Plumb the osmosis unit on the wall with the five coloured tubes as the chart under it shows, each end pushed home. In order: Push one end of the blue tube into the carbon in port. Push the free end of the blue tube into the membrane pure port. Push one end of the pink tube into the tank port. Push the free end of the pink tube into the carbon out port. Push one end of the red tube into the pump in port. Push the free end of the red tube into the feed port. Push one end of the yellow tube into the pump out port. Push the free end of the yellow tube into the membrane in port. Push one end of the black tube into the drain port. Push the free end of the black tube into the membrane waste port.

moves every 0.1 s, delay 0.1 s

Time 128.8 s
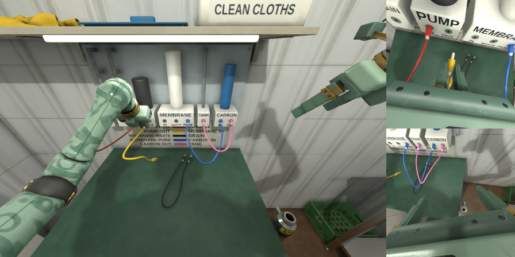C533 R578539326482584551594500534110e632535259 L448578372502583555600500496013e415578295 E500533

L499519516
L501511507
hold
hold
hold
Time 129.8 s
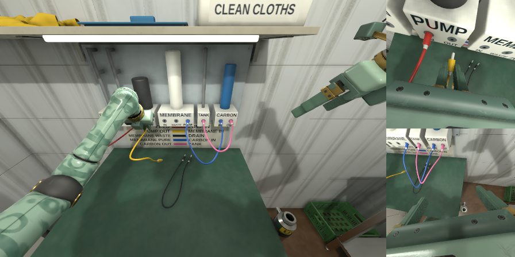C533 R578539326482584551594500534110e632535259 L447585379500583556600501499013e417580295 E500533

hold
hold
L500499500
L499499502499500500500
L498498504
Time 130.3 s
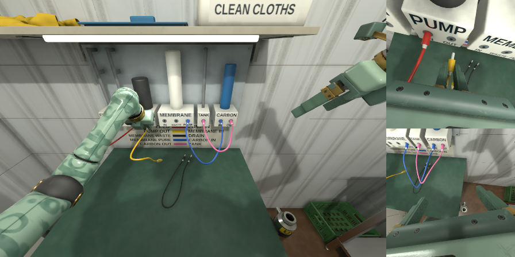C533 R578539326482584551594500534110e632535259 L447586379500583556600501499013e417580295 E500533

L497497504499500500500
L497497503
L497497503499500500500
L497497504
L498497504499500500500
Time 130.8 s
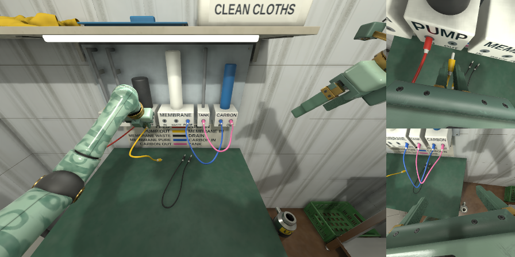C533 R578539326482584551594500534110e632535259 L446585382500584554600501499013e418577297 E500533

L498498504
L498499504499500500500
L498500504
L499501504
L500502505
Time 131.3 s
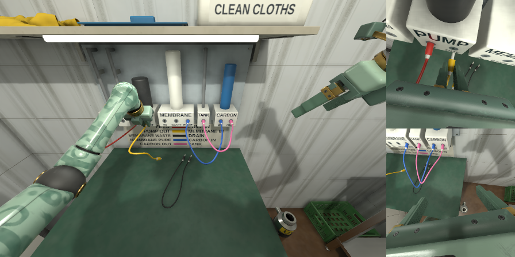C533 R578539326482584551594500534110e632535259 L444584384500585552600501499013e419575298 E500533

L500501505
L499501505
L499502504
L499502504
L500499499
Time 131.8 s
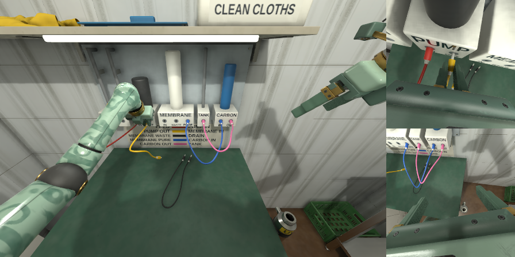C533 R578539326482584551594500534110e632535259 L444585387500585552600501499014e420574299 E500533

hold
L500500500
hold
hold
hold
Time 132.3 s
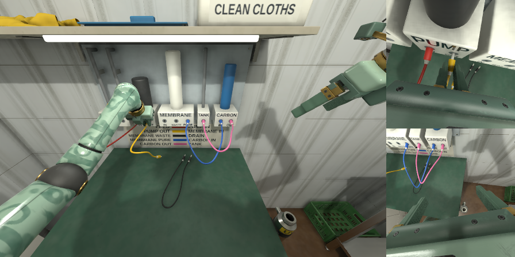C533 R578539326482584551594500534110e632535259 L444585387500585553600501499013e420574299 E500533

hold
hold
L500499500
L500499502
L501500505
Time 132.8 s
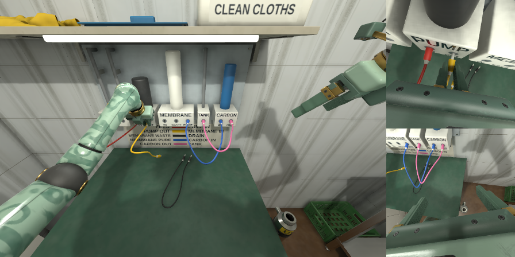C533 R578539326482584551594500534110e632535259 L444585387500585553600501499013e421574299 E500533

L501500506
L501500506
L500501507501501500500
L501501507
L501501509502500499500
